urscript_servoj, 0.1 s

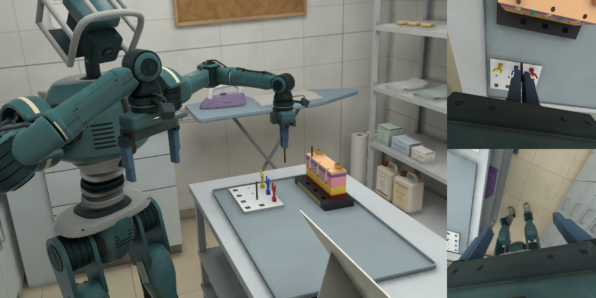R joints 97 34 -65 106 -76 115 -103, 396 -128 1229, 0 0 -100, 0 -100 0, 110. L joints 87 111 -89 109 91 -87 49, 257 557 1049, 1 -1 -100, 79 -62 1, 4. Torso joints 491. Base. Camera 1110 -698 1573, -63 70 -33, 75 65 -6
servoj([1.6845, 0.5874, -1.1408, 1.8495, -1.3243, 2.0120, -1.8032]) # right
rq_move(0) # right
servoj([1.5144, 1.9402, -1.5617, 1.8961, 1.5858, -1.5166, 0.8613]) # left
rq_move(245) # left
set_torso([0.491])
set_base([0.000, 0.000, 0.0000])

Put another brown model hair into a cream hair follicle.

servoj([1.6838, 0.5882, -1.1410, 1.8504, -1.3247, 2.0115, -1.8033]) # right
servoj([1.5074, 1.8669, -1.5320, 1.7975, 1.5824, -1.5377, 1.1770]) # left
rq_move(254) # left
set_base([0.000, 0.000, -0.0001])
